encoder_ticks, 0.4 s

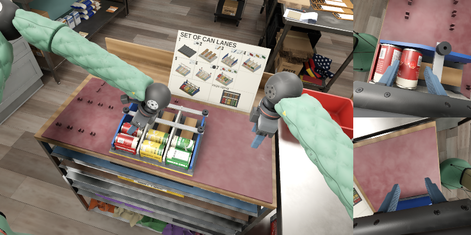R joints 120 58 -102 108 -71 98 -54, 707 -339 194, 0 0 -100, -97 -23 0, 56. L joints 123 26 -115 117 -66 97 3, 603 81 87, -10 45 -89, 97 22 0, 56. Torso joints 527. Camera 190 -282 756, 60 27 -75, 48 -87 7
3416,2713,882,3274,1235,3162,1429,56,3446,2346,741,3379,1301,3154,2081,56,527

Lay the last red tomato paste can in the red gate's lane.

3416,2713,882,3274,1235,3162,1430,56,3457,2351,752,3374,1314,3169,2074,56,527
